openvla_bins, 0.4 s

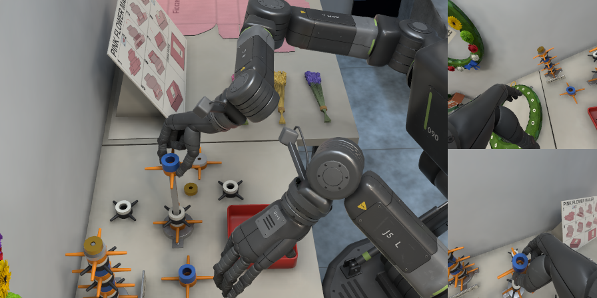R -101 28 1047, -34 86 37, -73 -49 48, 19, tips 15 22 124, 15 67 126, 7 45 63, -10 42 56, -22 42 51. L 50 179 849, 1 70 72, 93 -28 25, 96, tips 15 12 123, 21 -106 124, 4 -106 125, -13 -107 122, -28 -104 102. Camera 973, -1 -70 -72

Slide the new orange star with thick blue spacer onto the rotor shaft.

128 150 150 128 128 128 11 128 128 128 128 128 128 128 128 128 128 128 128 128 128 128 128 128 128 128 128 128 255 128 128 128 128 128 128 128 128 128 128 128 128 128 128 128
